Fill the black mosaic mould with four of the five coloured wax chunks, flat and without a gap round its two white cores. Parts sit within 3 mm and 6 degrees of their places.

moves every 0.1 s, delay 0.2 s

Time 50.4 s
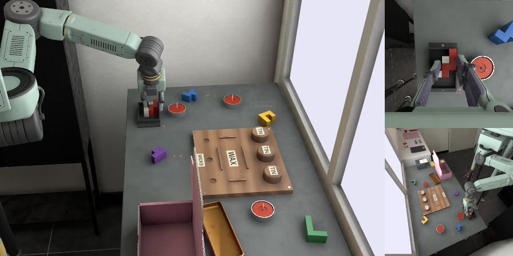C538 R470718564497595533600500509036e384640551

R502470487496507502509
R505478476495511503500e503493498
R506490464493514504500e506500501
R508499455492517504500
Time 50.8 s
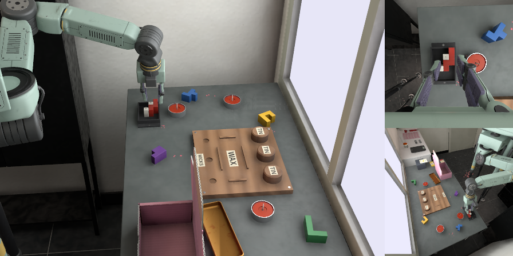C538 R471707560498595530600502502037e383635550

R508501452491517504500
R508504449491518503500
R508506450491517502500
R508508450492517502500
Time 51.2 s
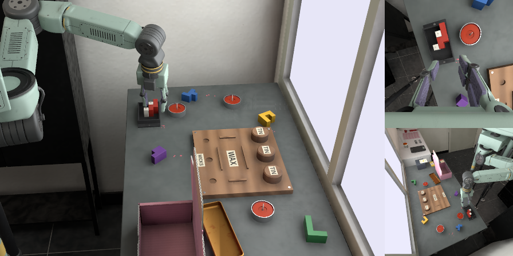C538 R474706542498598519598506479045e388636551

R509509449492518501500
R508509451491518501500
R507507458491517500500
R505504469493513500500
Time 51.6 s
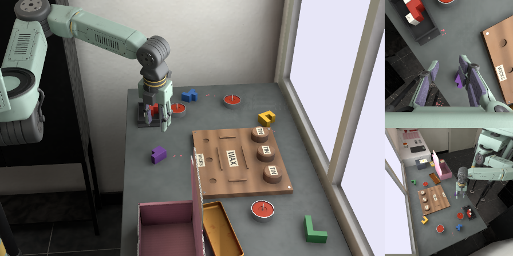C538 R477709521500600509589504454045e396640553

R503503480495512500500
R501501492497518500500
R501501497499528500500e501512503
R500500500500540500500
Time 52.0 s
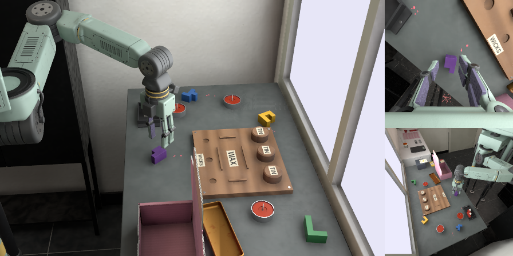C538 R479711510500600500578500437045e400643554

R500500500500549500500
R500500501500554500500
R500500501500554500500
R500500500500555500500
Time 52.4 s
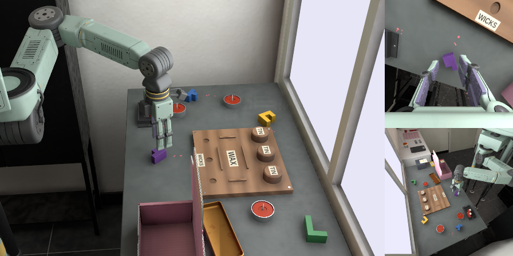C538 R479711509500600500531500405044e401648554

R500500500500554500500
R500500500500554500500
R500500500500554500500
R500500500500554500500e500513502
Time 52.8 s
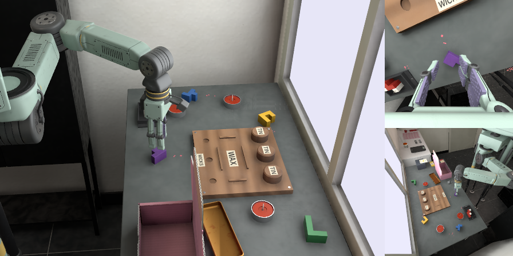C538 R479711510500600500455500411044e401652555

R500500500500554500500
R500500500500555500500
R500500500500555500500
R500500500500554500500
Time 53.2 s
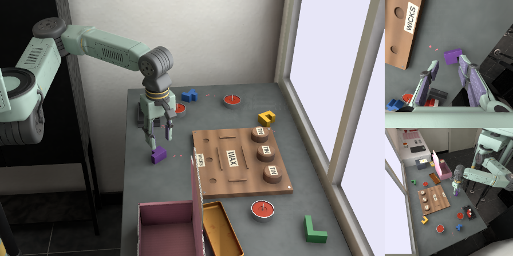C538 R479711510500600500406500466044e402657555

R501500500500553500500
R500500500500548500500
R500500500500541500500
R500500500500528500500
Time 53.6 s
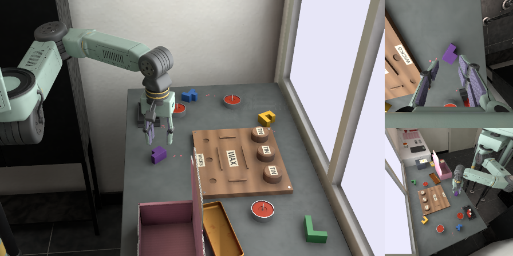C538 R479711510500600500408500540044e402659556

R500500500500517500500
R500500500500508500500
hold
hold
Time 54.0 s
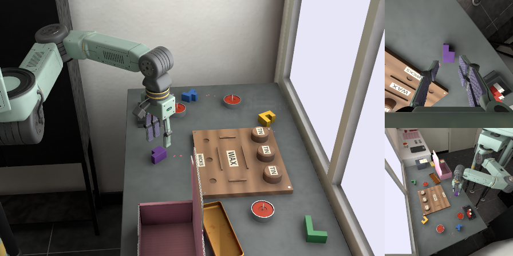C538 R479711510500600500428500570044e402660556

R500507500500501500500
R501514500500503500500
R501519499
R501519499500501500492
